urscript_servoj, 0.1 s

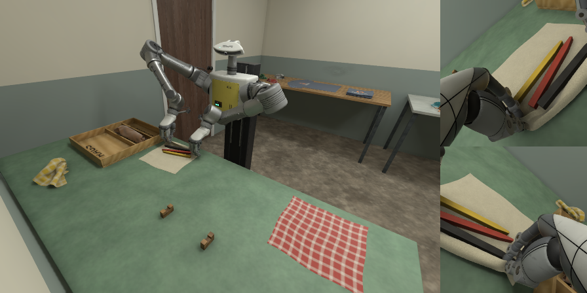R joints 117 46 -118 119 -122 49 -75, 546 -83 859, 0 0 -100, 99 14 0, 0, tips 19 50 131, 27 61 136, 6 59 135, -12 54 132. L joints 92 58 -110 140 34 -72 116, 531 115 840, 1 0 -100, -100 4 -1, 0, tips 17 -42 135, 24 -57 134, 5 -53 136, -11 -52 132. Torso joints 604. Base. Camera 1195 767 1410, -70 -52 -50, -61 79 3
servoj([2.0347, 0.8071, -2.0536, 2.0786, -2.1238, 0.8587, -1.3153]) # right
rq_move(255) # right
set_thumb([0.019, 0.050, 0.131]) # right
set_index([0.027, 0.061, 0.136]) # right
set_middle([0.006, 0.059, 0.135]) # right
set_ring([-0.012, 0.054, 0.132]) # right
servoj([1.6124, 1.0049, -1.9217, 2.4468, 0.5853, -1.2632, 2.0322]) # left
rq_move(255) # left
set_thumb([0.017, -0.042, 0.135]) # left
set_index([0.024, -0.057, 0.134]) # left
set_middle([0.005, -0.053, 0.136]) # left
set_ring([-0.011, -0.052, 0.132]) # left
set_torso([0.604])
set_base([0.000, 0.000, 0.0000])

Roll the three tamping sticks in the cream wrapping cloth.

servoj([2.0341, 0.8067, -2.0535, 2.0789, -2.1249, 0.8594, -1.3144]) # right
set_thumb([0.021, 0.071, 0.121]) # right
set_index([0.022, 0.044, 0.128]) # right
set_middle([0.006, 0.051, 0.131]) # right
set_ring([-0.012, 0.055, 0.132]) # right
servoj([1.6231, 1.0127, -1.9154, 2.4562, 0.5994, -1.2653, 2.0274]) # left
set_thumb([0.021, -0.074, 0.119]) # left
set_index([0.022, -0.043, 0.128]) # left
set_middle([0.006, -0.042, 0.131]) # left
